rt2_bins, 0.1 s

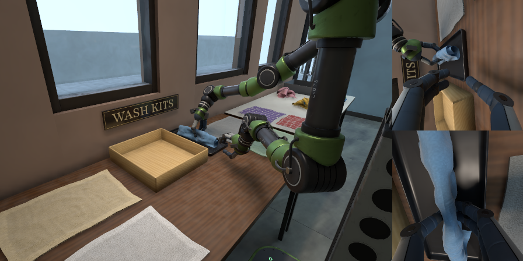R 670 -116 34, 0 13 -99, -1 -99 -13, 6, tips 0 -23 144, 12 -1 146, -12 0 145. L 444 -28 75, 82 -29 -50, -47 17 -87, 30, tips 0 24 146, 12 -23 147, -12 -23 147. Base. Camera -16 749 546, 58 -71 -41, -76 -64 4

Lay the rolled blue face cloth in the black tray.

0 128 126 127 128 128 128 255 128 128 128 128 128 128 128 128 128 128 128 128 128 128 128 194 128 128 128 128 128 128 128 128 128 128 128 128
